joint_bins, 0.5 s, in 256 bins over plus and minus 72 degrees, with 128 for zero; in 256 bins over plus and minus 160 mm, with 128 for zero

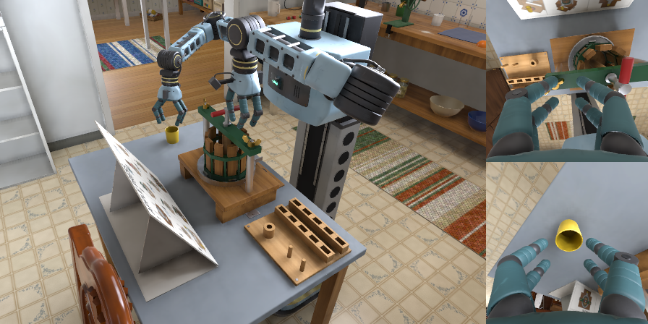R joints 104 96 -117 127 -96 68 76, 374 -347 82, 15 15 -98, -71 71 0, 54, tips 19 -35 131, 19 35 131, -19 35 131, -19 -35 131. L joints 115 40 -87 119 -64 97 -16, 350 98 294, 0 0 -100, -12 -99 0, 26, tips 19 21 131, 19 -21 131, -19 -21 131, -19 21 131. Torso joints 629. Base. Camera 807 749 734, -47 -66 -59, -83 56 4

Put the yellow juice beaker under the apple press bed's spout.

121 124 122 125 122 116 131 124 128 128 128 128 128 128 128 128 128 128 128 128 128 128 128 128 128 128 128 59 128 128 128 128 128 128 128 128 128 128 128 128 128 128 128 128
